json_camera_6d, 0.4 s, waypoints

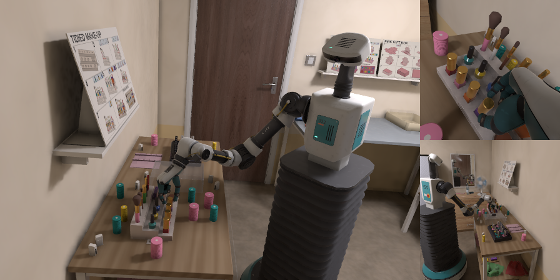R -160 235 1163, 4 99 16, -85 12 -51, 19, tips 15 23 125, 15 70 125, 6 43 68, -10 42 61, -21 39 55. Base. Camera 751, 8 -92 -39
{"arm": {"position": [-0.160, 0.235, 1.163], "rotation": [0.520, 0.115, -0.847, -0.853, 0.118, -0.508], "gripper": 0.019, "thumb": [0.015, 0.023, 0.125], "index": [0.015, 0.070, 0.125], "middle": [0.006, 0.043, 0.068], "ring": [-0.010, 0.042, 0.061], "little": [-0.021, 0.039, 0.055]}, "base": [0.000, 0.000, 0.000]}

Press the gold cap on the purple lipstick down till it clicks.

{"arm": {"position": [-0.169, 0.218, 1.178], "rotation": [0.521, 0.122, -0.845, -0.853, 0.116, -0.509], "gripper": 0.017, "thumb": [0.015, 0.025, 0.125], "index": [0.015, 0.069, 0.125], "middle": [0.006, 0.042, 0.072], "ring": [-0.010, 0.041, 0.063], "little": [-0.021, 0.039, 0.059]}, "base": [0.000, 0.001, 0.001]}
